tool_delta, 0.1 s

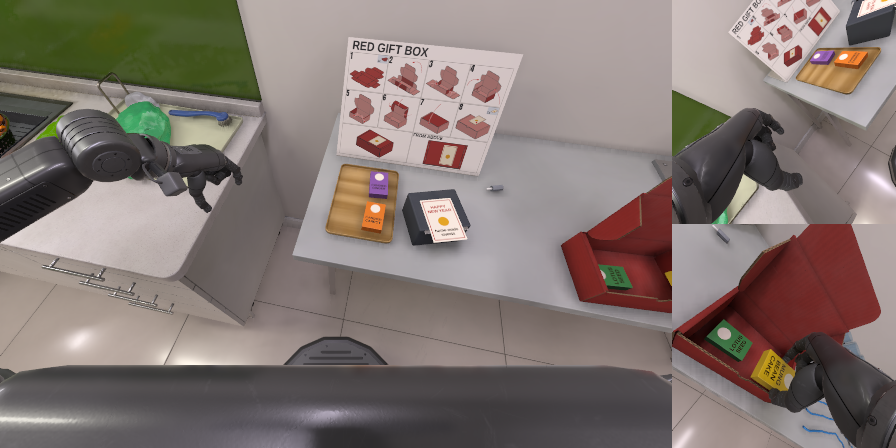R 683 484 171, 23 97 -3, 15 0 99, 28, tips 15 17 124, 16 76 125, 6 45 62, -10 42 56, -22 42 51. L -235 440 350, 0 100 0, -57 0 -82, 47, tips 15 -5 125, 15 -89 125, 6 -44 74, -10 -40 66, -22 -39 59. Base. Head 0 58. Camera 1455, 0 85 53, 100 0 0

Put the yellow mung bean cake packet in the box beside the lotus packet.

R502533522500499500485t501515497i501486497m500500500r500499500l500500500 L500499500500500500499t500499500i500500500m500500500r500500500l501501500 B500500500
